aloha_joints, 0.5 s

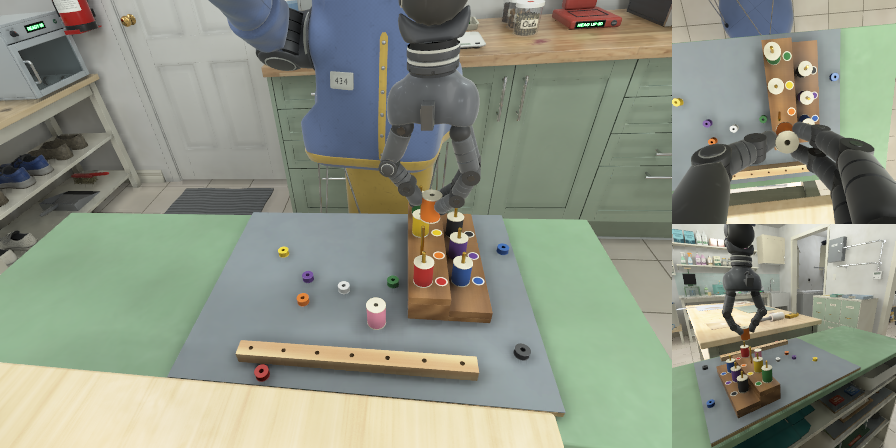R joints 128 2 -103 102 -68 35 102, 600 224 191, 0 3 -100, -2 100 3, 16, tips 0 -19 175, 15 20 177, -15 19 177. Torso joints 483. Camera 1080 271 509, -73 -30 -61, -32 94 -9
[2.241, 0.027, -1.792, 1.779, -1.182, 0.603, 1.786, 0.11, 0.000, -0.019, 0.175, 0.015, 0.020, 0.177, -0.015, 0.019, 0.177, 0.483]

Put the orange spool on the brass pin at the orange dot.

[2.249, 0.038, -1.803, 1.783, -1.182, 0.611, 1.700, 0.01, 0.000, -0.005, 0.170, 0.015, 0.007, 0.173, -0.015, 0.010, 0.174, 0.483]
